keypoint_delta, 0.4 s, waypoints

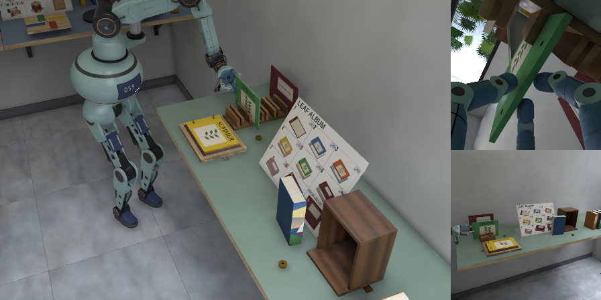R 48 1109 1891, 40 13 -91, 91 -1 40, 21, tips 0 -18 147, 15 9 147, -17 10 147. Base. Camera 1198, 0 61 79, 100 0 0

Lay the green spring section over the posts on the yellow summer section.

R503501494515500507485500493t500508500i491495499m506497500 B500500500
